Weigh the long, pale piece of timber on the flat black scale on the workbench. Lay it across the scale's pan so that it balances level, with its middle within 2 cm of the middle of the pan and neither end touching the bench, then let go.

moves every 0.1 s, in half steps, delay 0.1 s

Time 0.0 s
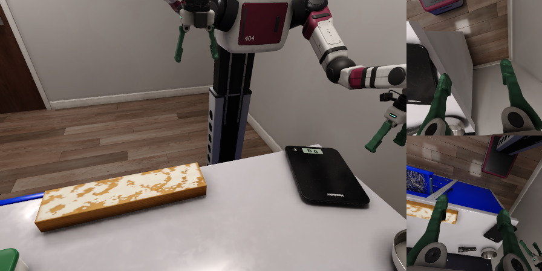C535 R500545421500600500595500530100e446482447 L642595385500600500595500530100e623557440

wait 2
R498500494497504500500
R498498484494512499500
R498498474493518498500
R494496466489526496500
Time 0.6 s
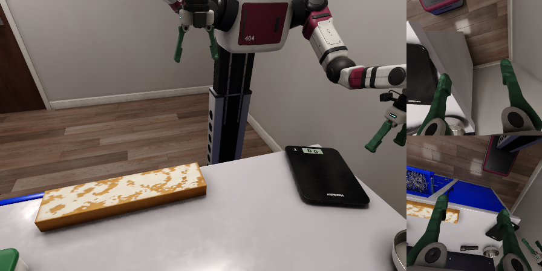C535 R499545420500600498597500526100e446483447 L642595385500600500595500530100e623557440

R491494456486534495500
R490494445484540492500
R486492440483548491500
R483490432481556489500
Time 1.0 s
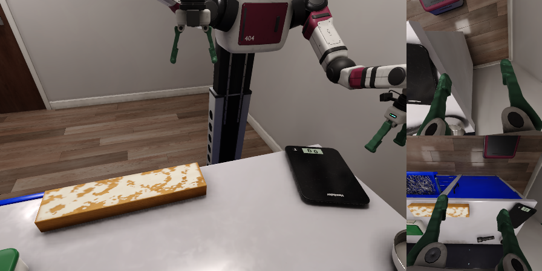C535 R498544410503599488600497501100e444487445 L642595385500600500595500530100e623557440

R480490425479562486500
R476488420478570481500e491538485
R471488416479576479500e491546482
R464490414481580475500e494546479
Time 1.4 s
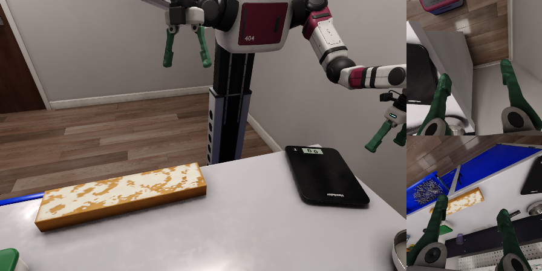C535 R492541391504595470584480450100e441497441 L642595385500600500595500530100e623557440

R461490414481586469500
R457494414482592466500
R453498415482594463500
R451504419482596461500
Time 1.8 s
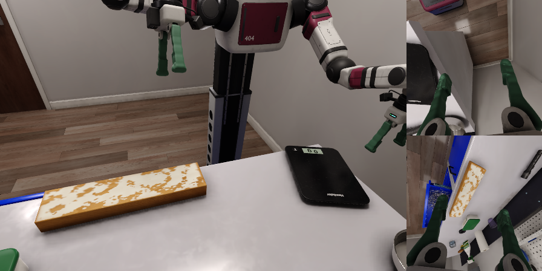C535 R483540372501589455528457414100e441508435 L642595385500600500595500530100e623557440

R447512425486598458500
R446520430488600459500
R450528438490600457500
R453538445490600457500
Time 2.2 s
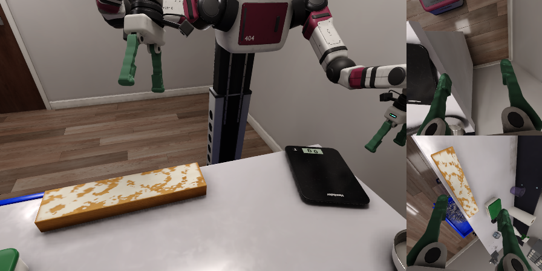C535 R473542358494586450459452423100e443517430 L642595385500600500595500530100e623557440

R456544453492598460500
R462550461494596462500
R470554468494592466500
R476558475497590470500
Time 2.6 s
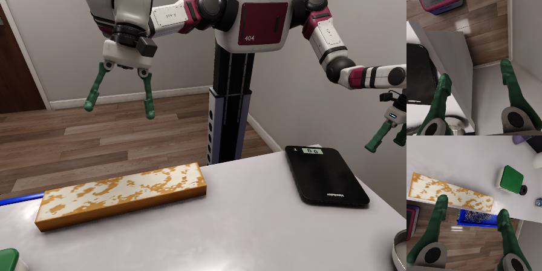C535 R463552347485587454406472479100e449527423 L642595385500600500595500530100e623557440

R483560481496586472500
R490560487497580477500
R497558492499574483500
R500554497500570487500
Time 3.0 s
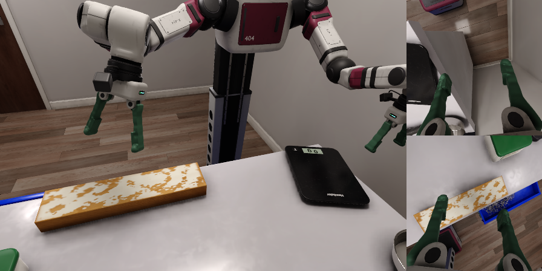C535 R459566342477591465410493542100e457534417 L642595384500600500595500530100e623557440

R504550502500564490500
R506546505500556493500
R508540507501548494500
R509534505499542496500
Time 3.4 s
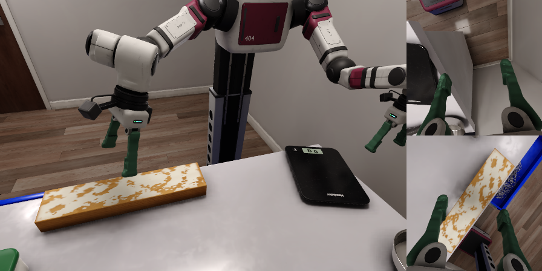C535 R460577343471593479440499580100e464539412 L642595384500600500595500530100e622557440

R509528505499534498500
R508522507500526500500
R506514505502520499500
R504508502502512499500
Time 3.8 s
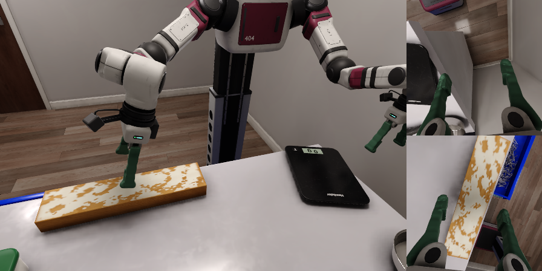C535 R462584344468594487464500593100e469541409 L642595384500600500595500530100e622557440

R501504502
hold
R498500501500500500500
hold
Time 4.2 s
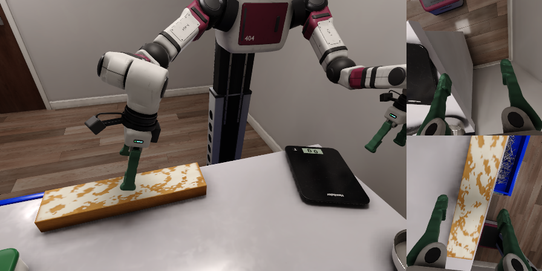C535 R462585344468594490469500595100e470541409 L642595384500600500595500530100e622556440

R500498500
hold
hold
R501498502
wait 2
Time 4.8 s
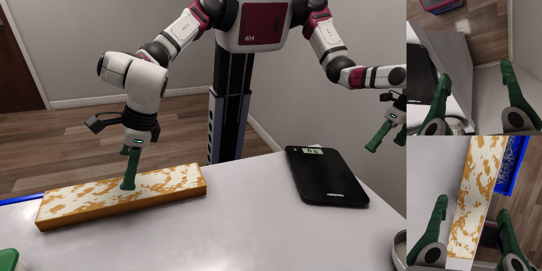C535 R462585344468594490470500595100e470541409 L642595385500600500595500530100e623556440

hold
R496514498
R489530496
R484544495498502501500
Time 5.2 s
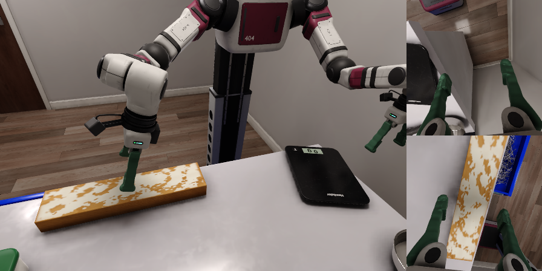C535 R461588344468594490470500595100e470542409 L642595385500600500595500530100e623557440

R482552493
R484550495
R485542497
R488534497
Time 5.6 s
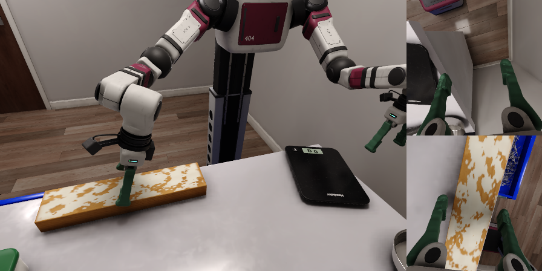C535 R458598343467594490471500596100e472544409 L642595384500600500595500530100e623557440

R492528496
R495518496
R496510498
R497504500
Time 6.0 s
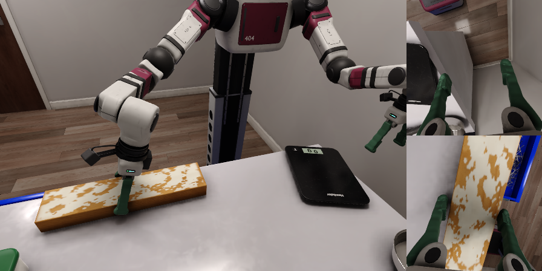C535 R456604342467594490470500596100e474544408 L642595385500600500595500530100e623557440

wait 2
R501500502500500500460
R501500502500500500460
R500500500500500500460
hold
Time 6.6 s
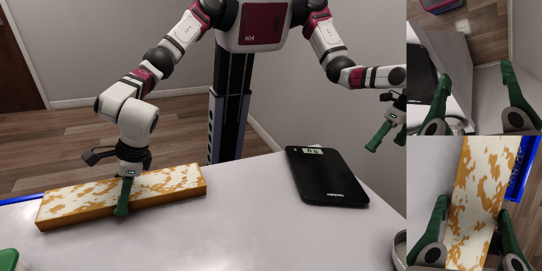C535 R456604342467594489470500595100e474544408 L642595385500600500595500530100e623556440

R500500500500500500460
R500500500500500500490
R500500500500500500490
R500500500500500500490
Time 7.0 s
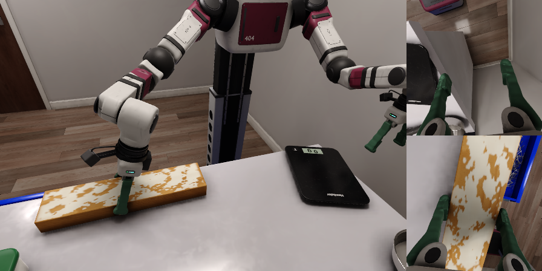C535 R456604342467594489470500596093e474544408 L642595385500600500595500530100e622556440

hold
hold
hold
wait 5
R504486499500498500500
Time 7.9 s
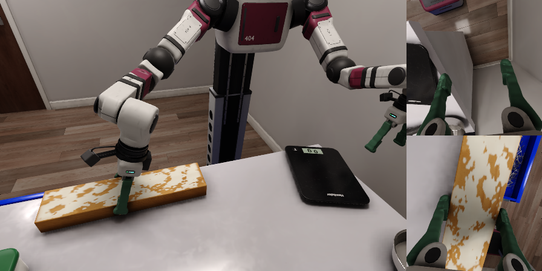C535 R456604342467594489470500596093e474544408 L642595385500600500595500530100e623557440

R512468499500494500500
R528452496500486500500
R547444499500478500500
R564446501500470500500
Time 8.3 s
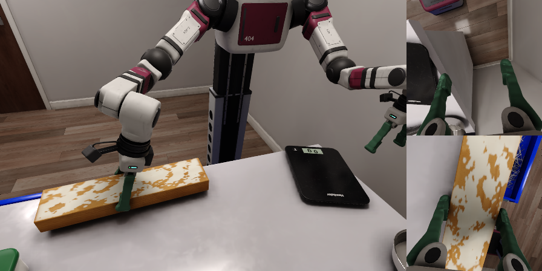C535 R460598341468594487463500593093e472545409 L642595384500600500595500530100e623556440

R573456500500464500500
R579466497502464499500
R579472497500464497500
R577476499499462498500
